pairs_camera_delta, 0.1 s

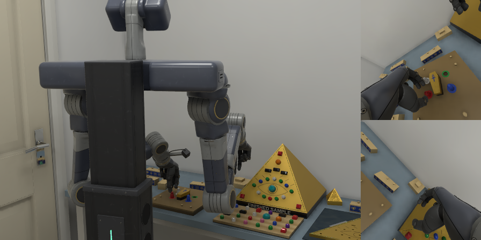R 215 189 1680, 1 98 18, 30 -18 94, 40, tips 15 19 125, 23 74 125, 7 74 125, -10 40 66, -21 39 60. L -32 262 1689, 3 98 22, -29 22 -93, 26, tips 14 -27 124, 24 -67 125, 6 -67 125, -10 -40 66, -21 -39 60. Base. Camera 1423, -2 -98 -18

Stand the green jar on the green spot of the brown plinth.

R: grip=-1 thumb thumb_x=+0 thumb_y=+0 thumb_z=+0 index index_x=+0 index_y=+0 index_z=+0 middle middle_x=+0 middle_y=+0 middle_z=+0 little little_x=-1 little_y=+0 little_z=-1 | L: position x=-7 y=-12 z=+8 rotation rx=-0.1 ry=-2.8 rz=-0.4 grip=-1 thumb thumb_x=+0 thumb_y=+0 thumb_z=+0 index index_x=+0 index_y=+0 index_z=+0 middle middle_x=+0 middle_y=+0 middle_z=+0 ring ring_x=+0 ring_y=+0 ring_z=+0 little little_x=+0 little_y=+0 little_z=+0
